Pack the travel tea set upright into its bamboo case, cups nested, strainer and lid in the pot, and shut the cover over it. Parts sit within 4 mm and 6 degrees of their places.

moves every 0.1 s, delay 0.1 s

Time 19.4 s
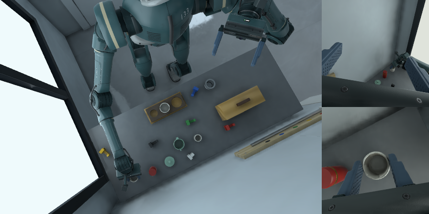C583 R462784196512588454404499473046e429738291 L553658310466506406408520535110e620712358

R521480546501485500500
R523489549501487500500
R524497551501488500500
R525500552501488500500
R524501552501488500500
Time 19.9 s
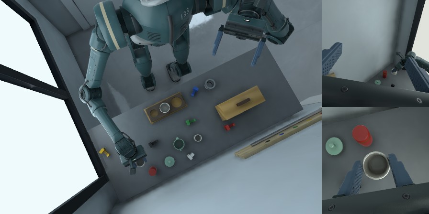C583 R473774218523588458413499450046e415742299 L553658310466506406408520535110e620712358

R524501552501487499500
R524501552501486499500
R524501552501486500500e493509514
R524502552501485500500
R524501552501485500500
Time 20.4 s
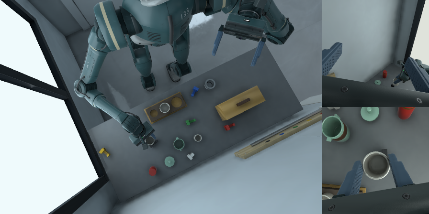C583 R485774245532588466427500431046e409746306 L553658310466506406408520535110e620712358

R523501552500486500500
R523501552500487499500
R523502552501487499500
R522503550501487500500
R519505542500486500500
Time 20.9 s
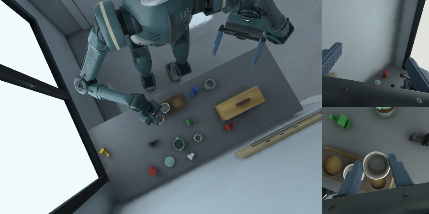C583 R497774273540588475447500415046e408750311 L553658310466506406408520535110e620712358

R515507533500485500500
R509509520501489500500
R503509508501494500500
R500506501
R499502499500499500500
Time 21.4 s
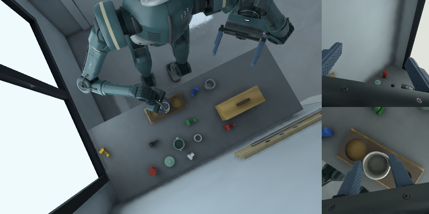C583 R503778288544588485465501406046e409752313 L553658310466506406408520535110e620712358

hold
hold
R501505499
R501510499
R500514500
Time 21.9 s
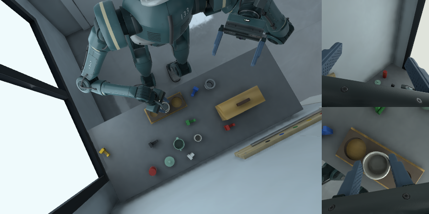C583 R503779287545588485466501406046e409752313 L553658310466506406408520535110e620712358

R500515500
R500517500
R500518500
R500517500
R500514500
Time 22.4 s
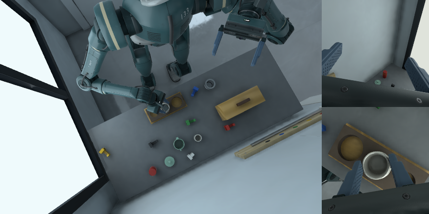C583 R503788287544588485466501406046e408754316 L553658310466506406408520535110e620712358

R500508500499500500500
hold
hold
hold
R500500500500500500513
